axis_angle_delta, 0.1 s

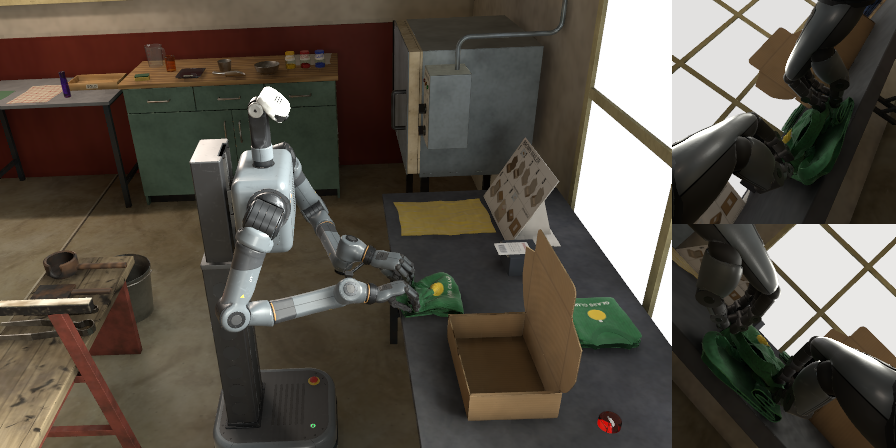R 488 -195 36, 62 -2 -78, 77 20 61, 1, tips 16 36 123, 24 53 125, 6 53 125, -13 55 122. L 488 -71 44, 62 -2 -78, -68 48 -55, 0, tips 16 -39 122, 24 -53 124, 6 -52 124, -13 -54 121. Base. Camera 273 -1769 1210, 0 88 -48, 100 -2 -4

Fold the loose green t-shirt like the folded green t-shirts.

right gripper: 2.9; thumb: 0.1 -1.3 0.1; index: 0.2 1.8 0.0; middle: 0.0 1.4 0.0; ring: -0.2 1.3 -0.1
left position: 0.0 0.0 0.0; gripper: 3.1; thumb: 0.1 1.7 0.1; index: 0.2 -1.8 0.0; middle: 0.0 -1.9 0.0; ring: -0.1 -1.6 0.0
base: 0.0 0.0 0.0
